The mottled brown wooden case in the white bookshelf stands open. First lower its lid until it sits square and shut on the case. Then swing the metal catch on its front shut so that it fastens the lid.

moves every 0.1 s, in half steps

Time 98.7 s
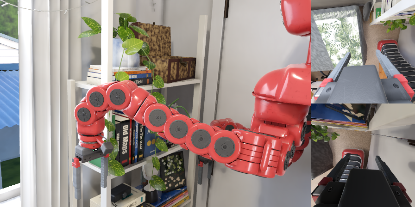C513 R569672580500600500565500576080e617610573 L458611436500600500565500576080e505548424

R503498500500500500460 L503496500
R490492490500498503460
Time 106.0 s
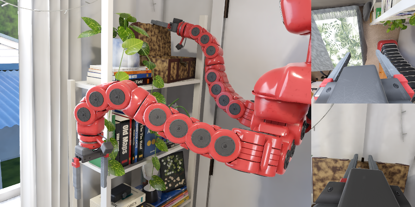C513 R495476604416479551552500585032e567535552 L458611436500600500565500576080e505548424

hold
hold
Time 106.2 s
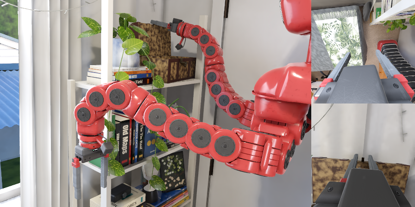C513 R495476604416479551552500585032e567535553 L458611435500600500565500576080e505548424

hold
R506498501
R506498501500500500468
hold
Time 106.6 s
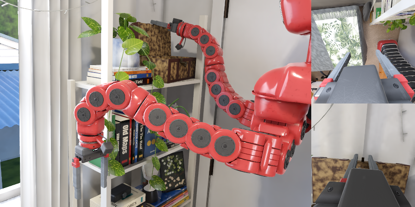C513 R495476604416479551552500586032e567535553 L458611436500600500565500576080e505548424

hold
hold
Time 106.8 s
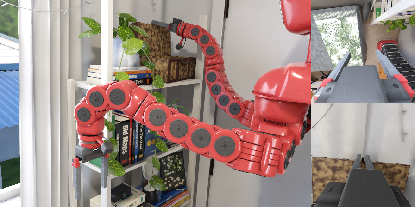C513 R495476604416479551552499586014e567535553 L458611436500600500565500576080e505548424

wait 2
R507496500
R514496495
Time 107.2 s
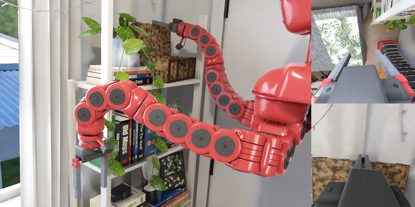C513 R495476604416479551552499586007e567535553 L458611436500600500565500576080e505548424

R526494488500500503500
R542494479501500504500
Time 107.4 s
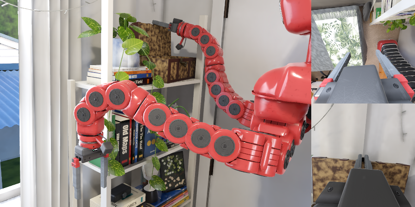C513 R495476603416479551552500586008e568535553 L458611436500600500565500576080e505548424

R558496470503500508500
R575502460505500511500
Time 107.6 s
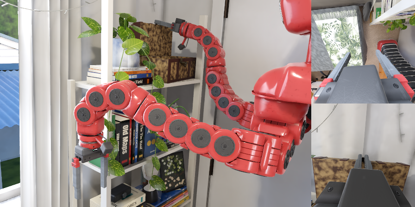C513 R499476601417477551552500586008e569537553 L458611436500600500565500576080e505548424

R586510455508500514500
R598522448510500517500
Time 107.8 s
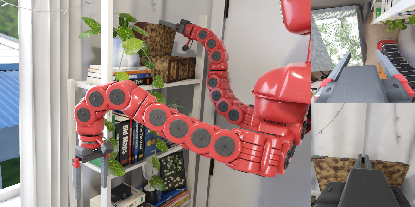C513 R505476598417474550552500586008e571542555 L458611435500600500565500576080e505548424

R602536446513500521500
R603550445515500524500e583610566
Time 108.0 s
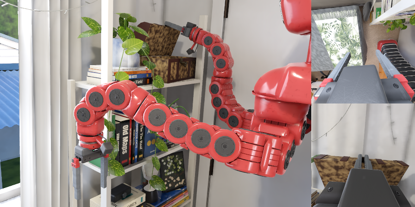C513 R512478593419468549552500586008e576549559 L458611435501600500565500576080e505548424

R599564445516500525500
R589578450516500525500
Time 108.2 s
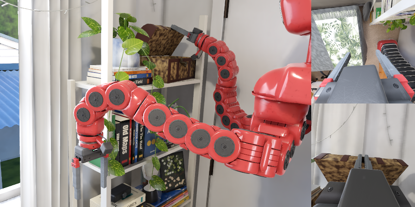C513 R519483589422460548552500585008e583558564 L458611435501600500565500576080e505548424

R580586457517500527500
R567590463516500525500
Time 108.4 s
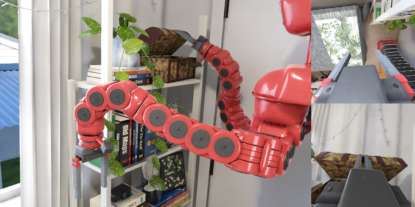C513 R526489585425452545552500585008e589567568 L458611436500600500565500576080e505548424

R556590472516500525500
R542586479514500522500
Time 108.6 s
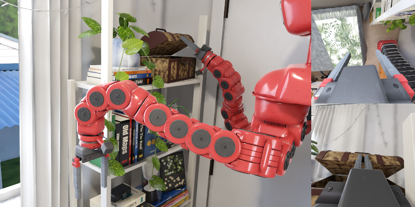C513 R530495583429444543552500585008e594578569 L458610435500600500565500576080e505548424

R532578486513500521500
R523568491509500516500
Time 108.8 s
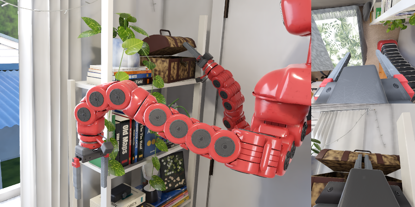C513 R533502581433438541552500586008e596588568 L458611435500600500565500576080e505548424

R518556494509500513500
R512542496507500510500
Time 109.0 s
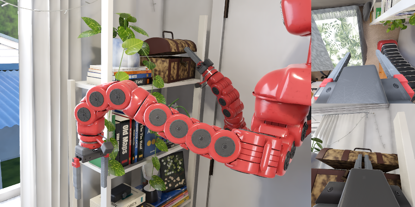C513 R534507580435434539551500586008e597596566 L458611436500600500565500576080e505548424

R509532499506500508500
R507522500
